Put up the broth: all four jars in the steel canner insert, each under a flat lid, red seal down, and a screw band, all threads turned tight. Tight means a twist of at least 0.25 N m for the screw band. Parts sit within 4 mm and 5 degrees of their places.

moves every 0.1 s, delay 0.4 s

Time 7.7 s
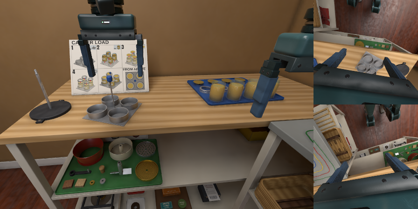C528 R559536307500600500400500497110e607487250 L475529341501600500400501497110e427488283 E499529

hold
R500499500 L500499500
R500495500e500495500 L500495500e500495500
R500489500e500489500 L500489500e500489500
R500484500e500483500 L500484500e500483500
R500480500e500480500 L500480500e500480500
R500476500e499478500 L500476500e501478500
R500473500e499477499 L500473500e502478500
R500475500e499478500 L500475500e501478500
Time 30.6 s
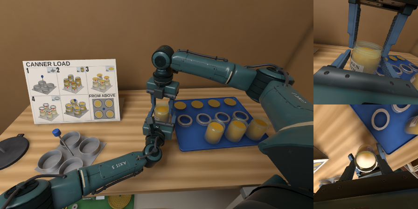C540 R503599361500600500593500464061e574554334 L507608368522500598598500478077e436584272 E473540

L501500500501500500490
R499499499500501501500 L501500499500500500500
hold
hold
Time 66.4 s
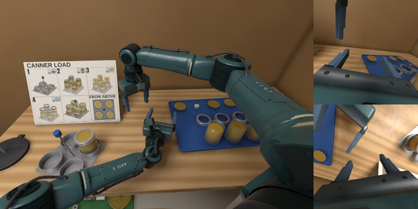C540 R483599369500600500433500426080e554548339 L507609368522500598598500478094e437585272 E473540

R553499485499456500500
R553499482500457500500
R553499481500458500500
R553499481499460500500
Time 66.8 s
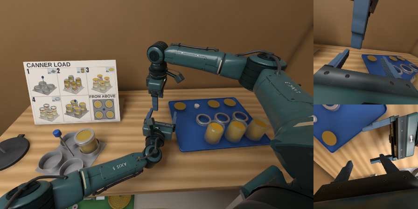C540 R505599370500600500492500400080e575546334 L507609368522500598598500478094e437585272 E473540

R552500480499462500500
R552500480499464500500
R552502481499468500500
R550505482499472499500
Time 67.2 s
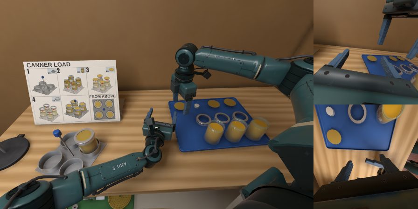C540 R528599363500600501552500415080e596545323 L507608368522500598598500478094e437585272 E473540

R539510485500480499500
R526513490500488500500
R513510495500494500500
hold
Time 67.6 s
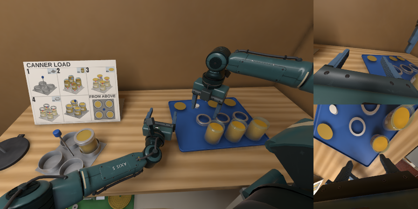C540 R550600355500600500586500450080e611542307 L507608368522500598598500478094e437585272 E473540

R501500500
hold
hold
hold
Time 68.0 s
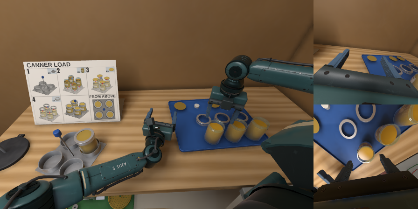C540 R560604351500600500594500465080e615541301 L507609368522500598598500478094e437585272 E473540

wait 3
R499512500
R499523500
R500524500
R500519500500501500500
R499514500
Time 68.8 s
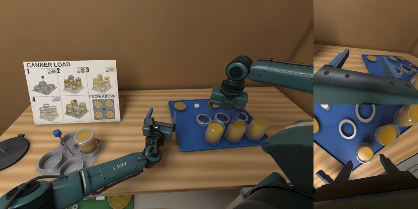C540 R560604352500600500593500465080e615541301 L507609368522500598598500478094e437585272 E473540

R499511500
R500506501
hold
hold
